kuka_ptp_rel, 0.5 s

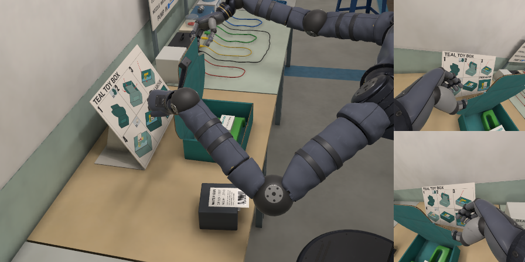R joints 76 19 -40 36 95 -69 4, 744 -121 289, -21 76 -62, 96 27 0, 28, tips 15 26 124, 21 68 125, 4 69 125, -12 69 122, -27 70 109. L joints 42 50 -19 95 73 -60 52, 639 270 289, 20 -76 -61, -97 -26 0, 28, tips 15 -25 124, 21 -68 125, 4 -69 125, -13 -69 122, -27 -71 109. Torso joints 703. Base. Camera 0 1152 966, 43 -68 -59, -87 -49 -6

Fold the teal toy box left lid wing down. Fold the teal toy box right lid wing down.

R: PTP_REL {A1 -5.40, A2 -0.19, A3 -0.78, A4 8.28, A5 -2.12, A6 4.58, A7 4.54}
R: GRIP(19.8)
R: SET_thumb({thumb_x -0.6, thumb_y 4.7, thumb_z -0.8})
R: SET_index({index_x 0.0, index_y -4.7, index_z -0.1})
R: SET_middle({middle_x 0.0, middle_y -4.7, middle_z 0.6})
R: SET_ring({ring_x 0.0, ring_y -4.4, ring_z 0.0})
R: SET_little({little_x 0.0, little_y -5.0, little_z 0.0})
L: PTP_REL {A1 -1.27, A2 -3.88, A3 -2.88, A4 0.85, A5 -5.82, A6 2.72, A7 2.96}
L: GRIP(19.0)
L: SET_thumb({thumb_x 0.1, thumb_y -4.9, thumb_z 0.0})
L: SET_index({index_x 0.0, index_y 5.2, index_z -0.4})
L: SET_middle({middle_x 0.0, middle_y 4.9, middle_z 0.0})
L: SET_ring({ring_x 0.0, ring_y 5.9, ring_z 0.0})
L: SET_little({little_x -0.1, little_y 5.7, little_z 0.0})
